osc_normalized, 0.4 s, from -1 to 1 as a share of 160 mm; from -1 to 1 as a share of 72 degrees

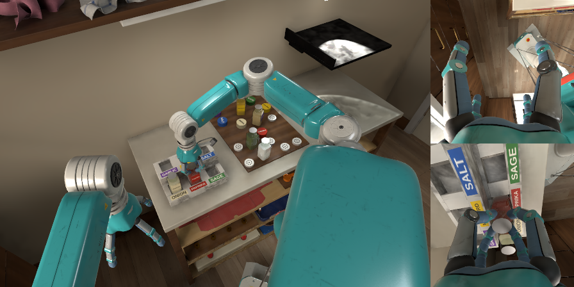R 481 -216 871, 0 -1 -100, 13 99 -1, 27, tips 0 -20 122, 20 0 122, 0 20 122, -21 0 122. L 445 126 1088, 0 0 -100, 0 -100 0, 126, tips 0 73 123, 73 0 123, 0 -73 123, -73 0 123. Base. Camera 153 285 1659, 28 -60 -75, -93 -36 -5

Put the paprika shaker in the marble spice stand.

[0.002, 0.002, -0.048, 0.000, 0.000, 0.000, 0.81, 0.000, 0.000, 0.000, 0.000, 0.000, 0.000, 0.000, 0.000, -0.006, 0.000, 0.000, 0.000, 0.000, 0.000, 0.000, 0.000, 0.000, 0.000, -1.00, 0.000, 0.000, 0.000, 0.000, 0.000, 0.000, 0.000, 0.000, 0.000, 0.000, 0.000, 0.000, 0.000, 0.000, 0.000]
